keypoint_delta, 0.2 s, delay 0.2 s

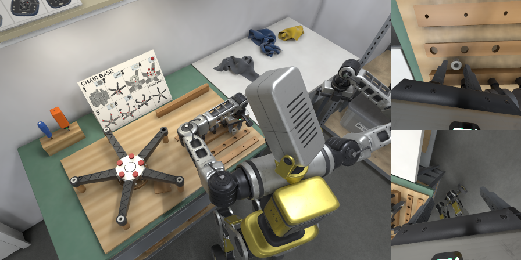R 576 867 748, 0 100 0, 96 0 -29, 110. L 194 1066 769, 0 100 0, -93 0 -36, 39. Base. Camera 1124, 0 81 58, 100 1 0

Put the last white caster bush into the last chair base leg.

L500507500
